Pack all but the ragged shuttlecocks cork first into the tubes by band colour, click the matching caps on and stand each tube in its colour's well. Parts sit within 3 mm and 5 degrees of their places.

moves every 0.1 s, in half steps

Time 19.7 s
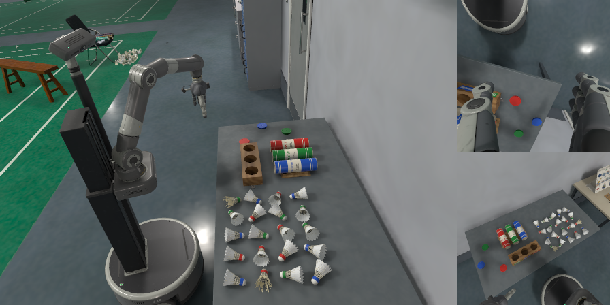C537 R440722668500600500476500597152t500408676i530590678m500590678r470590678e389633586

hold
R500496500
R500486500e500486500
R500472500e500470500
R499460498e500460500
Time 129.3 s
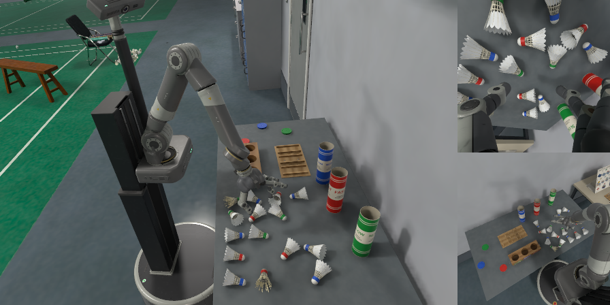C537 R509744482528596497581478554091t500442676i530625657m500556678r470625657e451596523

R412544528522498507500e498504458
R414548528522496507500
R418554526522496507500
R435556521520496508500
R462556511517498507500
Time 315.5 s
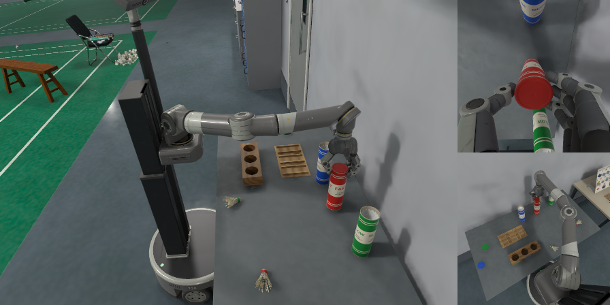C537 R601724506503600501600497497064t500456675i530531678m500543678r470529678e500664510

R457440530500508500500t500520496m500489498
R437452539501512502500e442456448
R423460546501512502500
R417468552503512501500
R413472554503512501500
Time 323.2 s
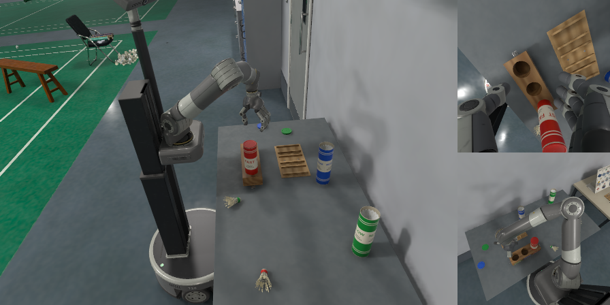C537 R517729621503600498585497448092t500441676i530556678m500557678r470556678e489618533

R519532602
R520532599502498499500
R522534598
R522536598502500499500e547548585
R522538598
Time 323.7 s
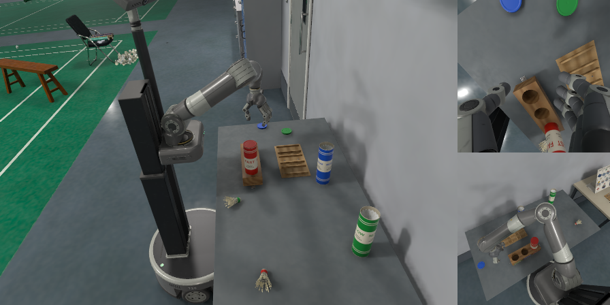C537 R523739649502600498586497448092t500441676i530556678m500557678r470556678e503629558

R522538598
R522538598
R522540598
R521542596
R521544596e509564586
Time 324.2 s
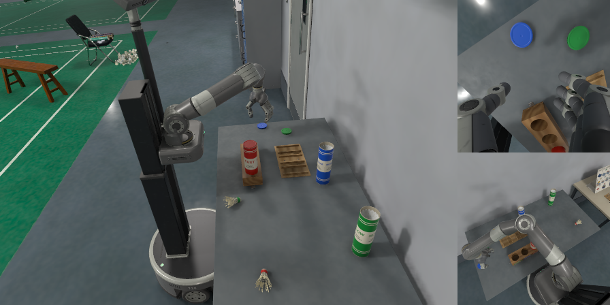C537 R528750676502600498586497448092t500441676i530556678m500557678r470556678e509643584

R520546595e502568586
R522550592e495570589
R521554590
R519558578
R513560550502500499500
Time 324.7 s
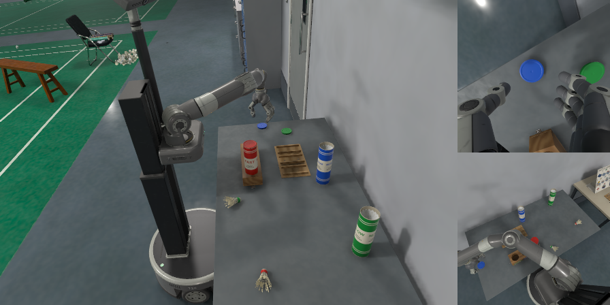C537 R533765700502600498586497448092t500441676i530556678m500557678r470556678e507664609

R509552525
R505532509
R503514503
hold
hold
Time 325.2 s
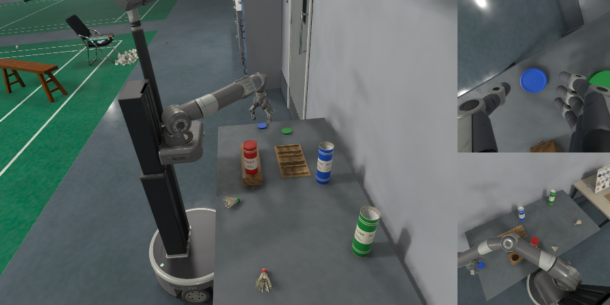C537 R533771702502600498586498448092t500441676i530556678m500557678r470556678e505670613

hold
hold
R501524497
R501546497
R501546497499500498500
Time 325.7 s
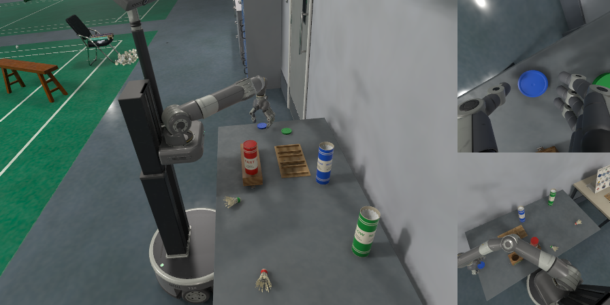C537 R534777702502600498586497448092t500441676i530556678m500557678r470556678e505673614

R502532499
R500518500
R500510500
hold
hold
Rt500505500i500496500m500496500r500496500
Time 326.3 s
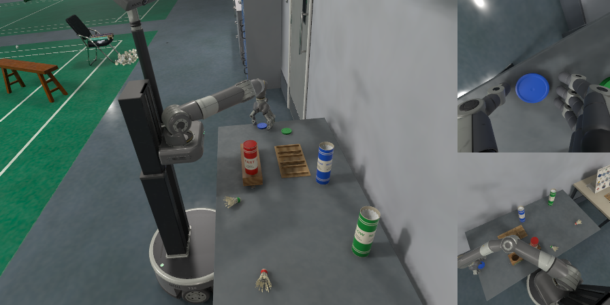C537 R534781702503600498586497448092t500441676i530556678m500557678r470556678e505676615

Rt500512500i500488500m500488500r500488500
Rt500512500
Rt500512500i500488500m500488500r500488500
Rt500505500i500495500m500495500r500495500
Rt500505500i500496500m500495500r500496500
